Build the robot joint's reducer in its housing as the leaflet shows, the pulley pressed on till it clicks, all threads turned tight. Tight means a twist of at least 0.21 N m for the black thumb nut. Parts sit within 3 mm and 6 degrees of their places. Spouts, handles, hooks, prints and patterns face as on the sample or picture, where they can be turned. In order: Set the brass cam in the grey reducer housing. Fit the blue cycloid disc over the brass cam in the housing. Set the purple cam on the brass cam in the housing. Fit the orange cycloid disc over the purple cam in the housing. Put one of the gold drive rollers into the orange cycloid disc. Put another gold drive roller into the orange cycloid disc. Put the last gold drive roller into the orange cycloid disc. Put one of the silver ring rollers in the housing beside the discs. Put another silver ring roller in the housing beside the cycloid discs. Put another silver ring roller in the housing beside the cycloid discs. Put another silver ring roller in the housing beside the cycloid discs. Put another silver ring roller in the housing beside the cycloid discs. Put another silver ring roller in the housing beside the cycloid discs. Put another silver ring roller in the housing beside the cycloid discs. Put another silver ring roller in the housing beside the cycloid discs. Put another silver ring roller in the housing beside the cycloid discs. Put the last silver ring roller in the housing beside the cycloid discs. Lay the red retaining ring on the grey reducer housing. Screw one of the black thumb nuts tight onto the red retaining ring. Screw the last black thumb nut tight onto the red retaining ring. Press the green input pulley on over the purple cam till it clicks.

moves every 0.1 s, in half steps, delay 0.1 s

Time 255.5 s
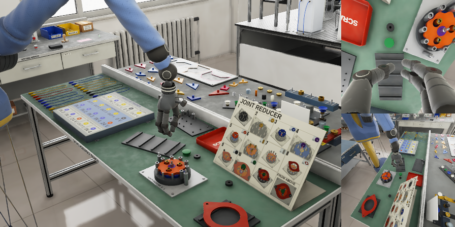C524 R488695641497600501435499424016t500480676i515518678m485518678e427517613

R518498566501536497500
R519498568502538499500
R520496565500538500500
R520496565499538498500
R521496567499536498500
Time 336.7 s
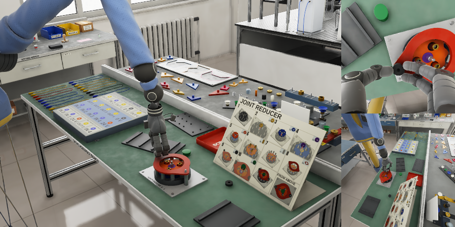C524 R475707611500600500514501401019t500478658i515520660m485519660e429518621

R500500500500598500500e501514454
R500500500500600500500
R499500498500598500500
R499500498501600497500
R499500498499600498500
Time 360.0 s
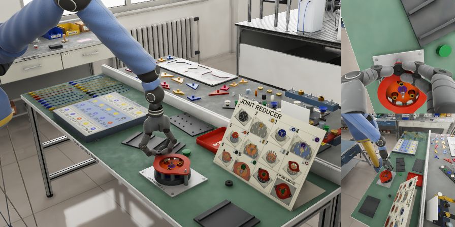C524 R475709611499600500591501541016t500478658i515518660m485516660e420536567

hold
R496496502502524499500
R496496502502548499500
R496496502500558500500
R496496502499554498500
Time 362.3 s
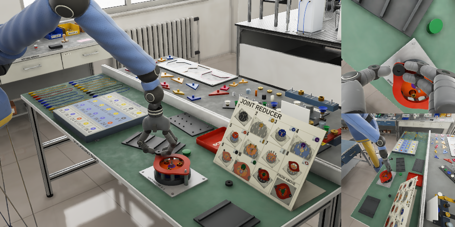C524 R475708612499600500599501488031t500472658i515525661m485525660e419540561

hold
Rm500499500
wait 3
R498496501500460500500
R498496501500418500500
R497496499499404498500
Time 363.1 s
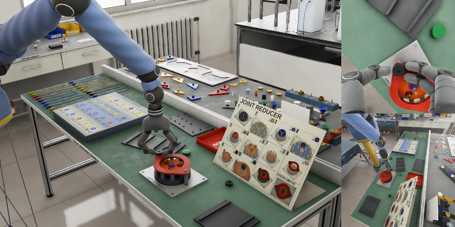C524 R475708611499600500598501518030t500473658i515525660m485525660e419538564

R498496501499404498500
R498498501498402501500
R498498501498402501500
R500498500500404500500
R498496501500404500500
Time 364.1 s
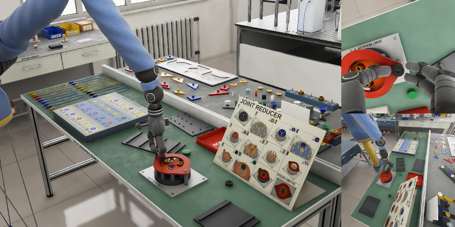C524 R475708611500600500454500589030t500473658i515525660m485525660e423526584

R498498501500398500500
R498498501500430500500i500495500m500495500
R498498501500476500500t500498500i500495500m500495500
R496498502500512500500i500495500m500495500
R496498500500530500500i500501500m500495500
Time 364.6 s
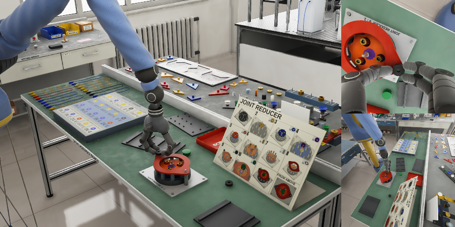C524 R475709611500600499418500557022t500475659i515519660m485519660e425524590

R497498499502528499500t500505498i500498499m500499499
Rt500512495i500493497m500494497
R499496498500504500500t500514493i500490495m500493495
Rt500512494m500492495
Ri500490495m500491495
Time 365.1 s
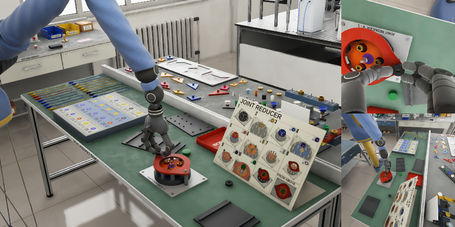C524 R475709611500600500428500569018t500477657i515518660m485517660e424525587

R496496502500514500500t500513495i500488495m500489495
R496496502500540500500t500515494i500487494m500488494
R497496499500556500500t500515493i500487494m500487494
R497496499500560500500t500517491i500486492m500486492
R498496501500544500500
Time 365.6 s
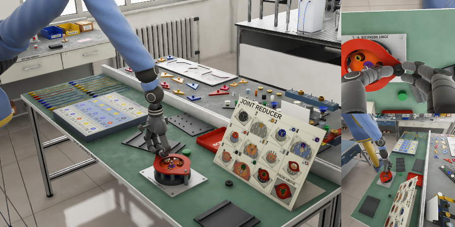C524 R475709611500600499457500590017t500478658i515517660m485517660e423527583

R498496501t500516492
R498496501502506499500m500485492
hold
hold
R498496501500516500500
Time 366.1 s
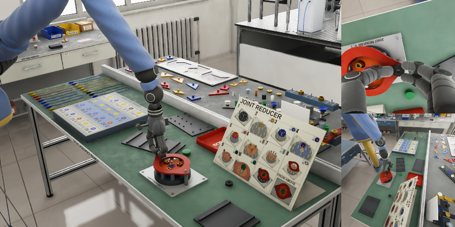C524 R475709611500600499464501593017t500478658i515517660m485517660e423527582

R498496501501540502500
R498496501503540501500
R498496501502520499500
hold
hold
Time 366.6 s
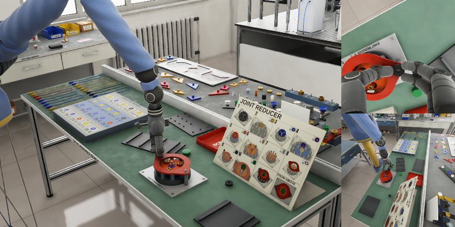C524 R475709611501600499485501599017t500478658i515517660m485517660e423528580

R498496501503528501500e507512495
R498496501503548501500
R498496501503536501500
hold
hold
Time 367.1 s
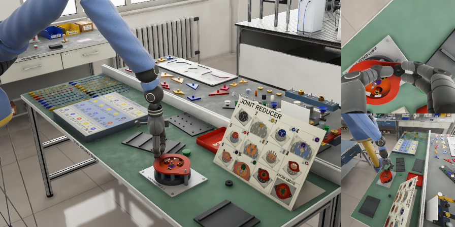C524 R475709611500600499507501600016t500478658i515516660m485518660e422529578

R498496501500528500500
R498496501500548500500
R501496502502536499500i500488493m500484491
hold
hold
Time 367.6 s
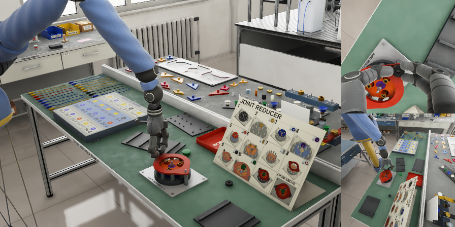C524 R475709611500600499528501596015t500478658i515513660m485518660e422530576

Rt500512494i500493495m500487493
Rt500504498i500498498m500495498
Rt500499500i500501500m500501500
Rt500498500i500503500m500502500
Rt500497500i500504500m500503500
Rt500496500i500505500m500504500
R501496497i500510500
Rt500497501i500509500
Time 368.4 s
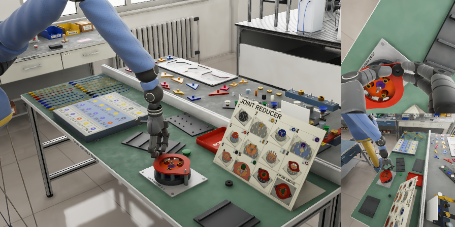C524 R475708612500600500529500596025t500473658i515518660m485523660e422530575

Rt500501501i500506500
Rt500502501i500501500
R497496499500494500500t500503500
R498498501500458500500
R498498501500420500500i500499500
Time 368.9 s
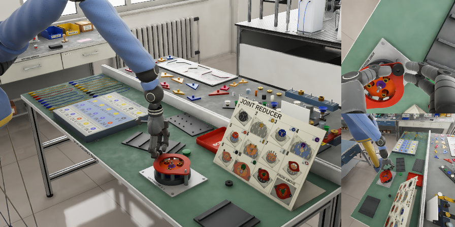C524 R475708611500600500528500596028t500474659i515525660m485524660e422530575

R498498501500404500500
R498496501500402500500
R498496501500434500500
R498496501500474500500
hold
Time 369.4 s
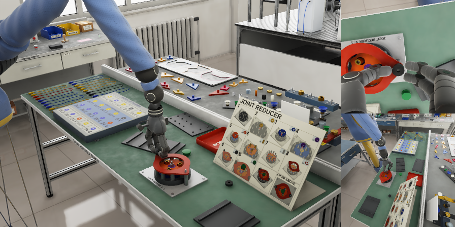C524 R475708611500600500452500588027t500474659i515524660m485524660e424526584

R497498499i500497500m500497500
Rt500499500i500495500m500494500
Ri500495500
Ri500495500m500494500
Ri500495500m500494500
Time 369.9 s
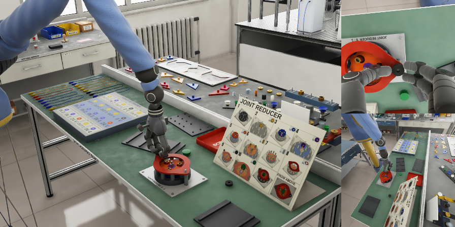C524 R475709612500600500452500588023t500473659i515520660m485519661e424526584

Ri500499500m500498500
Rt500508497i500495497m500495497
Rt500517492i500489493m500489493
Rt500523487i500482489m500483489
hold
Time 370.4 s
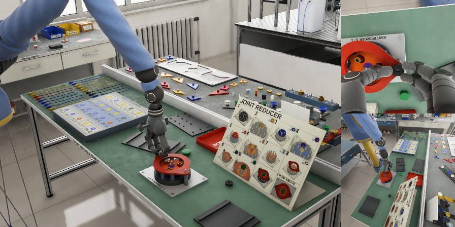C524 R475709611500600500452500588017t500477657i515517660m485516660e424526584

Rt500521489i500480490m500481490
hold
hold
R497496499500522500500
R497496499502540499500
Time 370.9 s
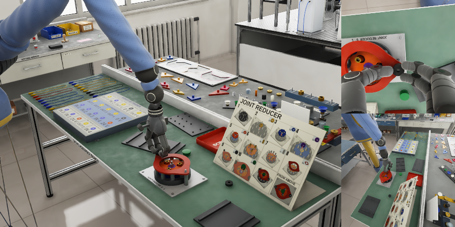C524 R475709611500600499458501591016t500477658i515516660m485515660e424526584

R497496499502530499500
hold
R498496501501504502500
hold
R500498500503506501500
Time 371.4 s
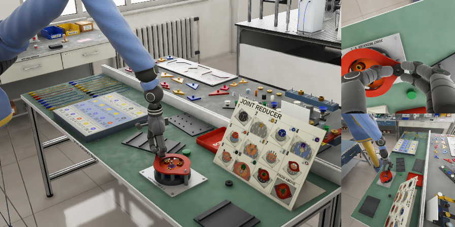C524 R475708611500600499470501595016t500477658i515515660m485516661e423527582

R500496500502524499500
R500496500502542499500
R500496500503532501500i500484489m500480488
hold
hold
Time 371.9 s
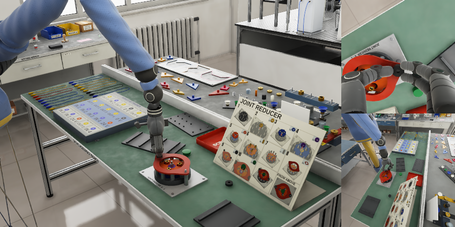C524 R475708611500600499488501599015t500478658i515514660m485517661e423528580

R500496500503526501500
R500496500503546501500
R502496499503536501500
hold
hold
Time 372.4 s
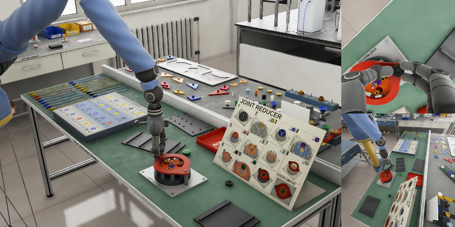C524 R475708611500600499508501600016t500478658i515514660m485518661e422529577

Rt500516492i500488492m500483491
Rt500506498i500496498m500493498
Rt500499500i500501500m500500501
Rt500498500i500502500m500501500
Rt500497500i500503499m500502499
Rt500496500i500505499m500503499
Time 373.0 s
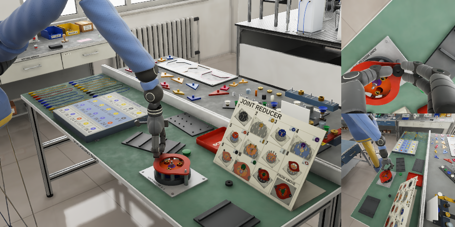C524 R475708611500600500509500600020t500475658i515515661m485520661e422529577

Rt500494501i500512499m500507499
Rt500496501i500512499m500506499
Rt500500501i500508499m500503499
Rt500503500i500501500
Rm500499500
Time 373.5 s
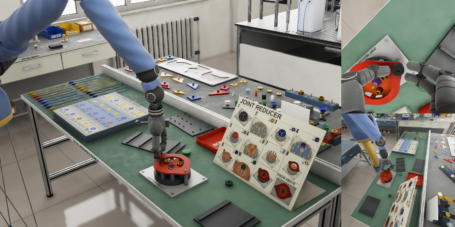C524 R475708611500600500510500600033t500472659i515528660m485526660e422529577

Ri500498500
hold
Ri500499500
hold
R498492501t500499500i500500501m500501500
R498474501499496498500
R503456497499488498500
R522442486500478500500
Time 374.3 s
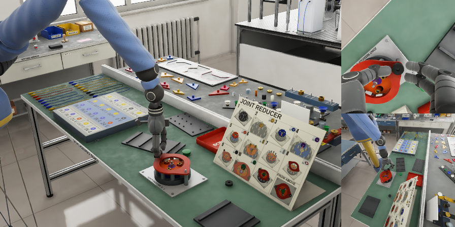C524 R476705611500600500508500600031t500473658i515526661m485526660e420526577

R545440474501468502500i500500499
R568458461500464500500e508492529
R579482456500462500500
R586494453500462500500
R587496451499462498500
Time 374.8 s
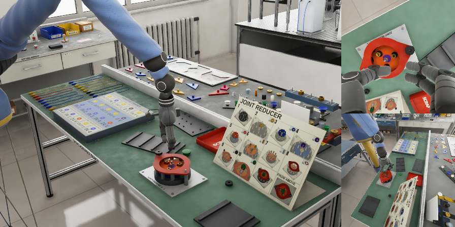C524 R492695602500600500476500597031t500472658i515526660m485526660e421523583

R582496453499464498500
R581494451499464498500
R582496453499464498500
R584496452499462498500
R586498451499462498500
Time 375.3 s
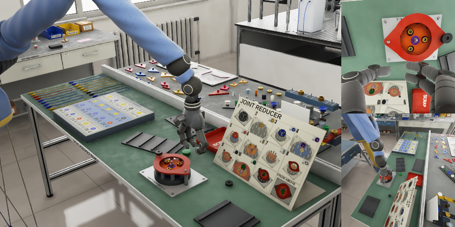C524 R516695589499600500444499583031t500472658i515526660m485526660e430532590

R582500453499464498500
R576510455499464498500
R572524460498466496500
R554546470498476496500
R534560478499486498500
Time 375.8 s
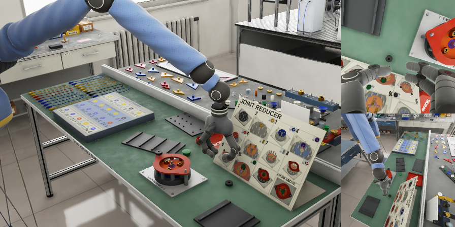C524 R538699577499600500420500560031t500472658i515526660m485526660e441549594

R516566486
R506562493
R501552497
R500538500
R496520502
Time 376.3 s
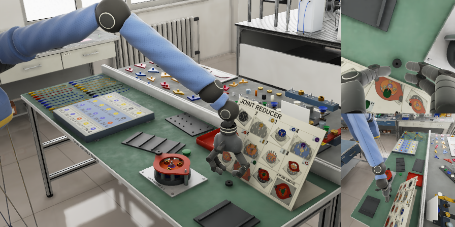C524 R542715575499600500417500556031t500472658i515526660m485526660e445561594

hold
R497496499
hold
hold
hold
hold
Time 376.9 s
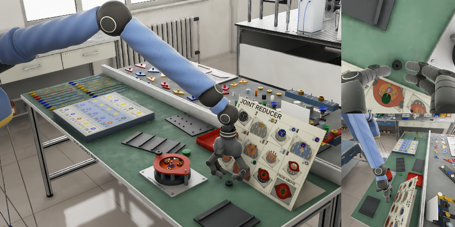C524 R542718575500600500417500557031t500472658i515526660m485526660e446563594

hold
R499508498
R504522498
R504532498
R499530498t500504500i500496500m500496500
R496518500t500505500m500495500
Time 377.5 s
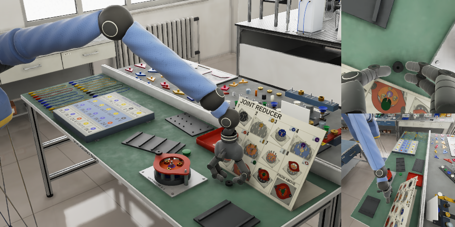C524 R543724575500600500417500557031t500473658i515526660m485526660e447569593

R497504499i500495500m500495500
Rt500498500i500495500m500495500
Ri500495500m500495500
Ri500501500m500495500
Rm500495500
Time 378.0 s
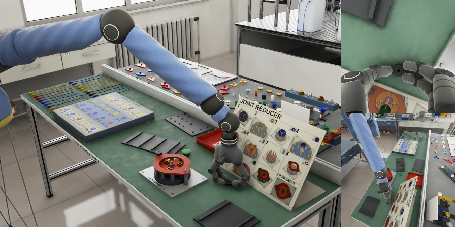C524 R543726575500600500418500557023t500474658i515519660m485519660e447570593

Rt500502500i500499500m500500499
Rt500504499i500496499m500500499
Ri500497499
Ri500498499m500498499
Rt500503499i500498500m500497499
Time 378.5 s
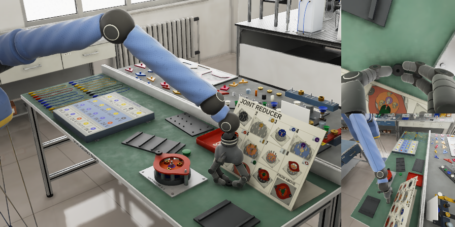C524 R543726575500600500418500557021t500475658i515519660m485518660e447570593

Ri500497500
Rt500504499i500497499
Ri500496499m500497499
hold
hold
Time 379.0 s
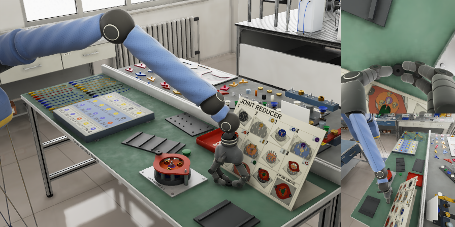C524 R543726575500600500418500557020t500476658i515518660m485518660e447570593

hold
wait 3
R497488499
R496474500500498500500
R496452500500486500500
R494434501500474500500
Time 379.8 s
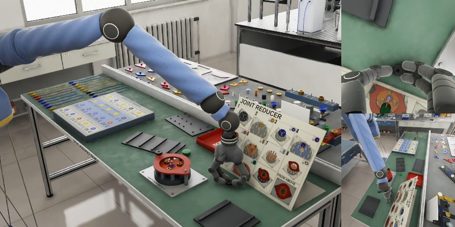C524 R543723575500600500416500555020t500476659i515518660m485517660e446565594

R489418500500470500500
R480412500500470500500t500505498i500496498m500497499
R463414501500468500500e483436521
R444428503501468502500t500506498m500496499e479436522
R423458503501468502500
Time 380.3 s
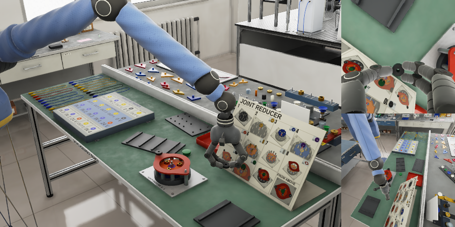C524 R538703575501600499405501531019t500476659i515518660m485517660e442548598

R405484503501468502500i500495498
R399496503501468502500
R399500503501468502500
R408506504501472502500
R419512501501476502500
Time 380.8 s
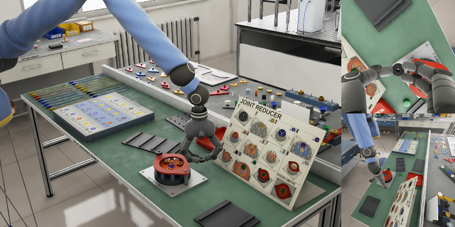C524 R512699576501600499400501498019t500476659i515518660m485517660e432528604

R446524502501484502500t500504497i500496498
R471530500t500505497
R487522499m500497499
R496508500500494500500t500504498i500497498
R497498499500456500500
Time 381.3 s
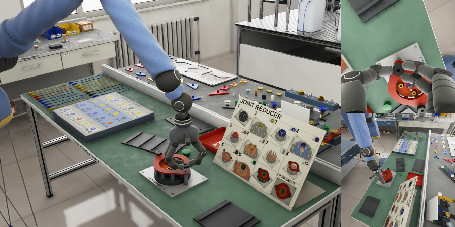C524 R502705577500600500401500488019t500476659i515518660m485517660e433529605

R496494500500416500500
R498494501500396500500
R498496501500394500500i500496499e529528557
R497498499500394500500t500505497m500496498
R497498499500394500500i500495498
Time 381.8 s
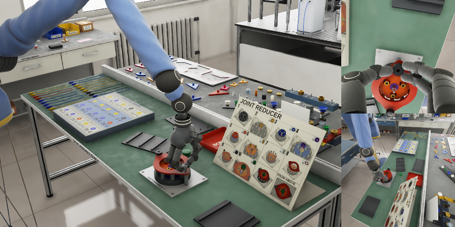C524 R501705577500600500441500419019t500476659i515518660m485517661e438531620

R497498499500392500500t500505498
R497496499500400500500
R497496499500438500500
R498496501502480499500
R497496499
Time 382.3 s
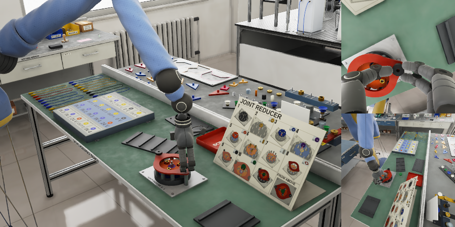C524 R501705577500600500516500401019t500476659i515518660m485517660e441536629

Rt500504498i500497499m500498499
hold
R498496501500500500500
hold
hold
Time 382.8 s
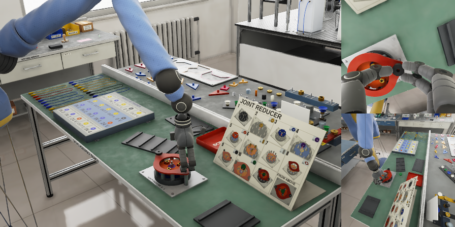C524 R502705577500600500516500401019t500476659i515518660m485517660e441535629

hold
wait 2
R498500495506500499500
R496506491512500501500
R496508491
R496506495
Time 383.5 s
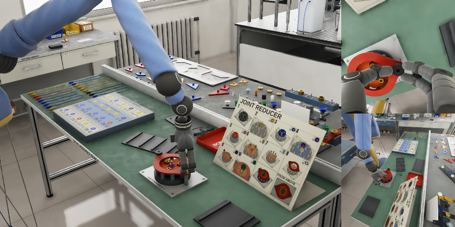C524 R501706576499600506516506401019t500476659i515518660m485517660e442537624

R496504500
R496504500
R497504499
hold
Ri500496498m500497499
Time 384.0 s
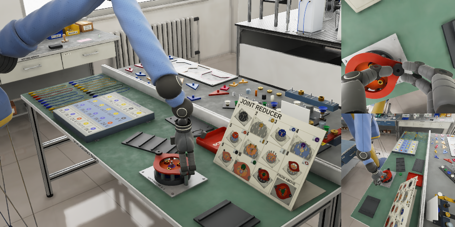C524 R501708576499600505516505401019t500476659i515518660m485517660e442538624

Rt500505498
Rt500506497i500495498m500496499
R497496499495508498500t500508496i500494497m500495498
R496496502490524498500
R496496502492558501500t500507498i500495498m500496499
R498496501498590501500t500505498m500497499
R497496499500604500500t500506497m500496498
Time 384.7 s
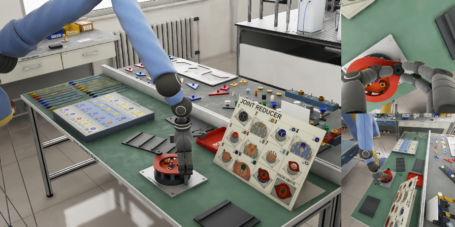C524 R501708576500600500484500401018t500477658i515518660m485517660e440535621

R499496498500606500500t500507497i500494497e490498448
R499496498500606500500i500493497m500495498
R498496501499608498500
R499496498499608498500
R499496498500606500500
